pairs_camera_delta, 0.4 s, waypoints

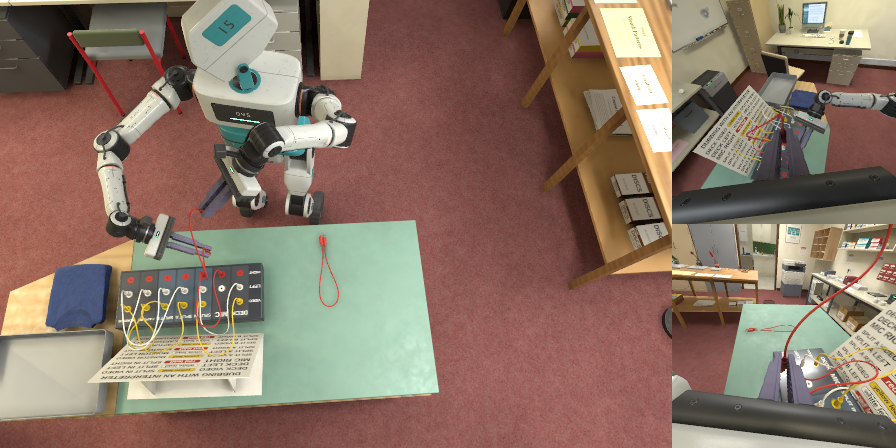R -403 85 1372, 86 33 39, -20 92 -34, 10. L -322 -35 1095, -66 58 48, -49 -82 31, 10. Base. Camera 1507, 2 -37 -93

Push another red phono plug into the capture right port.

R: position x=-101 y=+37 z=-37 rotation rx=-1.1 ry=+3.7 rz=+11.9 grip=-10 | L: position x=-88 y=+85 z=+80 rotation rx=+2.8 ry=+2.1 rz=-8.1 grip=-10 | base forward=+0 left=+0 turn_left=+0.0
